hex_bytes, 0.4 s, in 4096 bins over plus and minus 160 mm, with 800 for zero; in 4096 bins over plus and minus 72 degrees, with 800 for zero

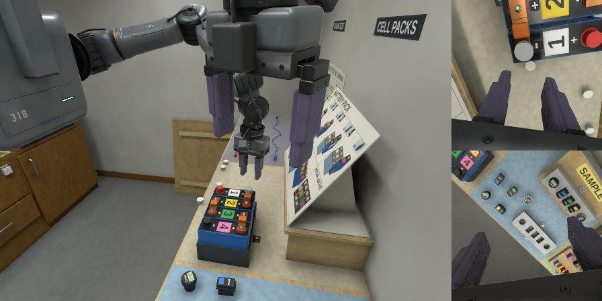R 34 110 249, 3 100 5, 73 1 -69, 94. L 70 402 640, 0 100 0, -86 0 52, 38. Base. Camera 563, -1 45 89, 100 2 0

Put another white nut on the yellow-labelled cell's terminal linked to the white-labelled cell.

800800800800800800000698874AEB8037FF52D974800800800
